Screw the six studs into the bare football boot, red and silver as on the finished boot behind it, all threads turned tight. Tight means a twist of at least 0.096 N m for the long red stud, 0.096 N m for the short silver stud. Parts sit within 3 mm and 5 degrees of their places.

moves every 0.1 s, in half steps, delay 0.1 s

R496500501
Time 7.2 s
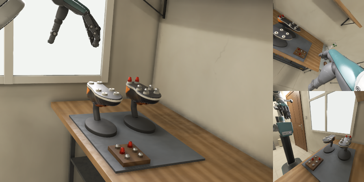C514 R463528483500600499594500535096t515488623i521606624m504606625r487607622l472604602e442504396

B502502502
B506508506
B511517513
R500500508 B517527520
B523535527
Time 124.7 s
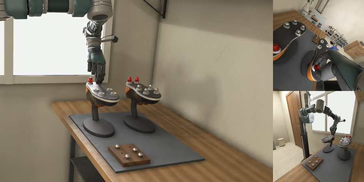C514 R468583611500600500531500405010t511535624i523559624m507560626r491540561l479540555e467504561

R496498501500544500500t512532485m498481490l500501498
R496498501502538500500t514532485r500501498l500501498
R496498501502532500500t516531486m498480489r500501498l500501498
R498498500502526500500
R496498499500522500500t518531486r500501499l500501499
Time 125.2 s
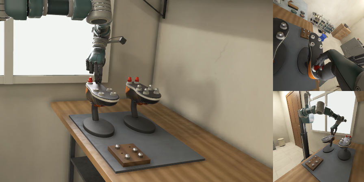C514 R468583611500600500493500400007t507536623i524557624m507559626r490541558l479541552e467507562

R497498496500518500500t518529486i496485494m503494497
R497498496500512500500
Rt520529485r499501499
R499498496t511529486i494483494m501489495
hold
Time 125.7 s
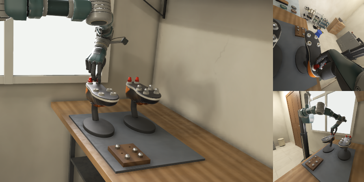C514 R467583612500600500481500402003t509539623i526561625m505551622r490542556l478542551e467508562

Rt508529487r500501500
Rt508519492i498487495m501498498r500500501l500500501
Rt507502499i500498498m502510502r500499506l501497503
Rt507489501i500505499m501516503l501498507
Rt507487502i500506500m501518504r500499508l501498506
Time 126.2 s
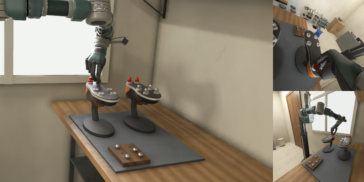C514 R467583612500600500480500402003t509538623i524562625m505551622r490542558l478541552e467508562

Rt508488502i500506501m501511502r500499505
Ri500502501l500500502
Rt500499500m501500500
Rl500500501
Rt498502500
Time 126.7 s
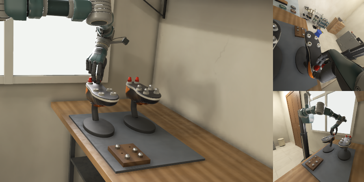C514 R468583611500600500480500402028t517524625i523568626m506568625r490540566l479539559e467508562

hold
hold
R496488499t500498500i500502500m500502500e498484500
R498472498e498470500
R500448490502502500500e502454491
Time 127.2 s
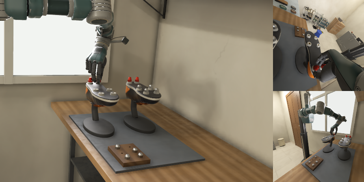C514 R468582611500600500481500402028t515525625i523568626m507568625r490540566l478539559e467507562

R507438474500506500500e509454472
R523452439500512500500e523468439
R537480405500518500500e532484410
R544498388500520500500
R544500388500522500500
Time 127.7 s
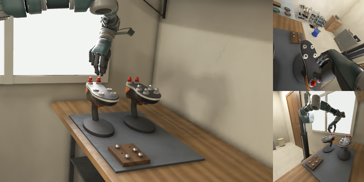C514 R473572596500600501471501404030t515524625i523569626m507569625r490540566l478539559e471498549

R542502390498522500500
R542502390498522500500
R542502390500522500500
R542502390500522500500
R542512390498522500500e491506410
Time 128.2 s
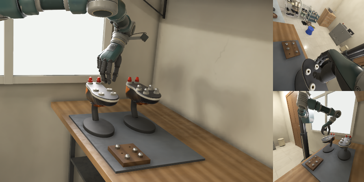C514 R485573567500600501453501412030t515524625i523569626m507569625r490540566l478539559e475498520

R541528394498522500500e489516423
R536554410498524498500e490532439
R528578423500524498500
R523596441500522498500
R517604452500522500500
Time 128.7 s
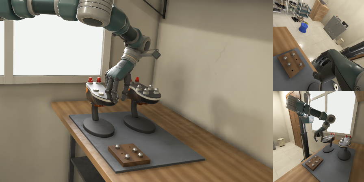C514 R495586543500600501435500424030t515524625i523569626m507569625r490540566l478539559e473504501

R514604457500520500500
R512600459500518498500
R508582468500516498500
R500562480500510500500
R494538491502506500500
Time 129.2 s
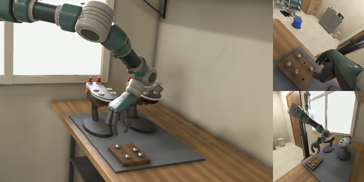C514 R499611533500600500423500436030t515524625i523569626m507569625r490540566l478539559e473515503

R489522498e502506510
hold
hold
hold
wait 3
R496510501e500516502
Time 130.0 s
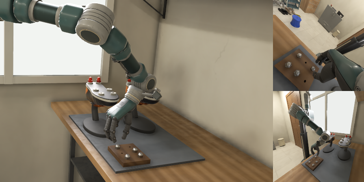C514 R498616532500600501422500437030t515524625i523569626m507569625r490540566l478539559e473517504

R496520499e501526504
R498530498e499532506
R498530498e500528512
R496526499
R496514501
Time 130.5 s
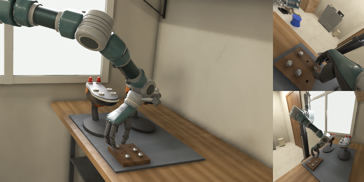C514 R498621532500600501422500437030t515524625i523569626m507569625r490540566l478539559e473522505

R498506500
hold
hold
Rt500506500i500494500m500495500
hold
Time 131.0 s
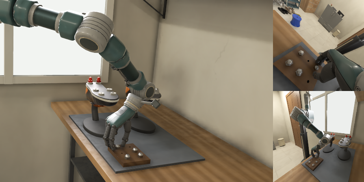C514 R498623532499600500422500437030t515524625i523569626m507569625r490540566l478539559e473523506

Rt500506500i500493500m500495500
Rt500505500i500492499m500495500
Rt500505500i500491499m500495500
R498504500t500500499i500492499m500495500
Ri500496500
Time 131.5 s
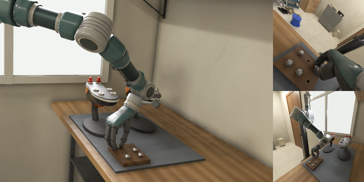C514 R498623532499600500422500437014t515532625i524561626m507561626r490540566l478539559e473523506

Rt500506499i499498499m500498499
Rt501512497i499497498m500498498r500500497l501501498
hold
R498498500i499496499m499497499r500500497l501500497
R496486499500498498500t501509498i499495499r500500497l500500498
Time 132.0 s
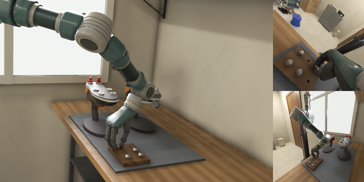C514 R498623532500600501422500437012t515533624i524561625m507560625r490540563l479540557e473523506

R496464501500490498500t501507499l500500498
R496438501500476500500t501505499i500495499m500497499r500500497l500500498
R493424507500454500500i500496499r500501497l500501498
R492420520500428500500t501507498l500501498
R489422529498410500500i499496499
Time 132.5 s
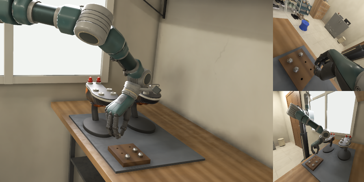C514 R497608534500600501447501415012t515533624i524561626m506559625r490541559l478541554e472515500

R490422531498404500500t500509498i499495499r500501499l500501498
R490424531500402500500i499495498r500501498e492464481
R489424529500404500500
R487424529500404498500t501508497m500497498r500501498
R488426531498404498500l500500499
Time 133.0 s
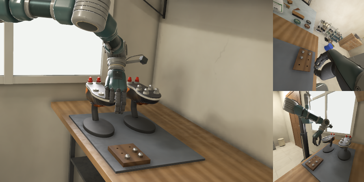C514 R495590541499600501523501403012t514533625i524561625m506559625r490542557l478541552e471507495

R486430535500404500500
R485436540500404500500
R482450546500402500500
R480464555500402500500
R478478565500402500500
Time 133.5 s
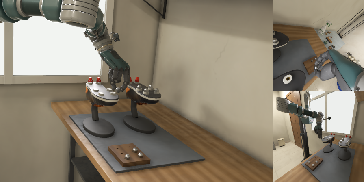C514 R492574551499600500590501456012t514533624i524561625m506559625r490542556l478541551e465505483

R476488574500402498500
R474496576500404500500
R472498577500404500500
R474498576502404500500
R476496574502406502500
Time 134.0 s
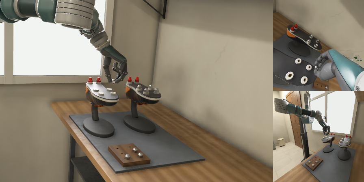C514 R486572570500600499591500541012t514533624i524561625m506559625r490542556l478541551e463507479

R480498567502416502500e507490515
R486502554502434500500
R493508536502458500500
R499516516
R503514504500496502500t502507499m500498500
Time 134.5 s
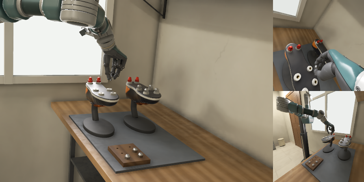C514 R483573584501600499552500585012t514533624i524561625m506559625r490542556l478541551e465505483

R502508500t502506499i499496499m500499500r500500501l501500501
hold
Rm500498499r500500502l501500502
hold
hold
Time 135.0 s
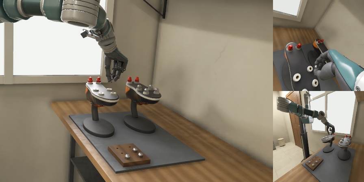C514 R484574584500600499552501585012t515533624i524561625m506559625r490542558l479541552e466505484

R492510502
R486522503
R484532503
R488534502
R492526502
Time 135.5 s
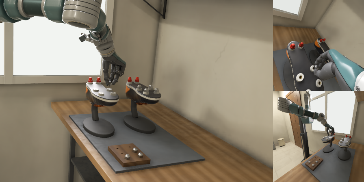C514 R482579585500600499552501585012t515533624i524561625m506559625r490542558l479541553e466506485

R496514501
Re499510496
Rt501507498
Rt501508498i499495499m500497499
R496502501500500500500t501509498r500500499l500500499
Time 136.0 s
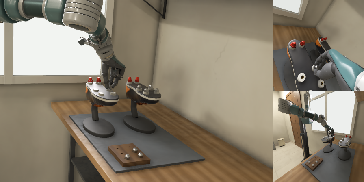C514 R482582585500600500552500585012t515533625i524560626m506560625r490542557l478541552e467508486

Rr500500498
Ri499495498l500500498
R496502499500502500500r499501499
R496502501500512500500
R496502501500528500500
R496502501500548500500
R496502501498568500500
R496502501498590500500
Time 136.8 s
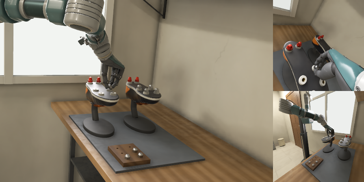C514 R482582585500600500567500574012t514533625i524560625m506560625r489543556l478541551e468508488

R496504503500604500500e531496588
R496502503500608500500
R498502500498610500500
R498502500498612500500
R498502500498612500500e510514592
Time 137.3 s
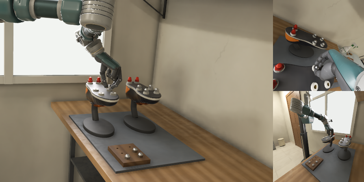C514 R482582585499600500600501494012t514533625i524560625m506560625r489543556l478541551e475508510

R496502499498610500500
R496502499498610500500t504509497m500496499r500500499
R496502499498610500500
R495502497498610500500
R498500498500610500500
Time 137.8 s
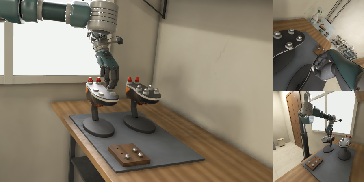C514 R482582585500600501550501414012t515533624i524560625m506560625r490543556l478541551e476513529

R498500498500610500500
R496500499500610500500
R495500497500612502500e502448512
R495500497500612502500
R498496498500612500500t500510498m501500500
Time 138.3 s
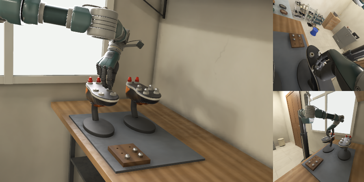C514 R482582586500600500457500410012t516532624i524560625m506558625r490543556l478541551e475515534

R497498496500610502500
R497498496500610502500e504486444
R495498497500612502500
R495498497502612500500
R495498497502610500500t504510497m499498499
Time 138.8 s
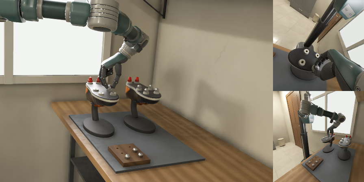C514 R482582586501600500401501487012t513532625i524560625m507559625r490543556l478541551e476510522

R495498497502610502500
R494498499502610502500
R494496499502608502500
R494496499502596502500
R494496499502580502500
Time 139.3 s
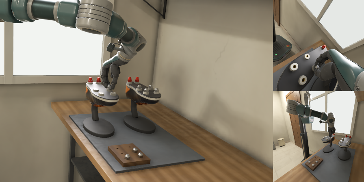C514 R482582585501600499434501575012t513533624i524560625m506560625r490543556l478541551e472510498

R494496499502556502500
R494496499502536500500
R494496501500518500500
R492496502500508500500
Rt505509498m500496499
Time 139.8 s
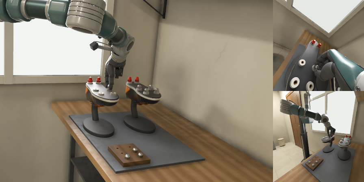C514 R482582585501600500474500597012t514533624i524560625m506560625r490543556l478541551e468509489

hold
Rt504507498i499496499m500497499
R494496499500496500500t501503500i500499500m500500499
R494496499500492500500t499500500i500501500m500501500
R494498499500480500500t499499500i500501500m500502500
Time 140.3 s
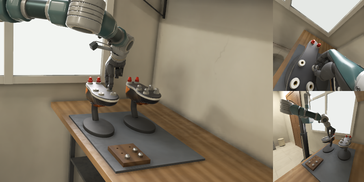C514 R482582585501600500474500597013t514532624i524561625m506560625r490543556l478541551e468509489

R494498501500466500500t500498499i500502500m500502500
R496498501498442500500i500503500m500503500
R498498500498420500500t501495500i500505500m500506500r500499501l500499501
R498500500500400500500t501496500m500506500r500499502l501497503
R496500501500390500500m500504500r500498506l500499504e527500597
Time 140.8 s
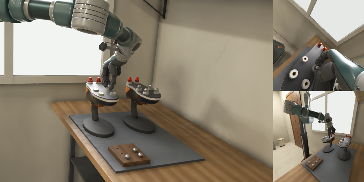C514 R482582585501600499438501578020t514529624i524564625m506564625r490543556l478541551e471511496

R496498501500386500500m500501500r500499504l501499503
R496496503500386500500m500499500l501500505
R498498500498384498500r500498503
R498498498498384498500r500498503l500500503
R498498498500384498500r500499503l500500502
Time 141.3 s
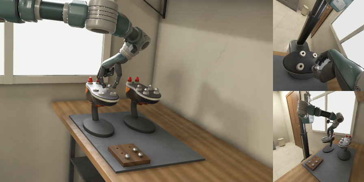C514 R482582585500600501401500488026t514526624i524567625m506567625r490540562l479539557e476511521

R498500498500386498500e494484564
R500498500499386496500r500501502
R500498500499384496500
R498498500500384498500
R498498500498384498500
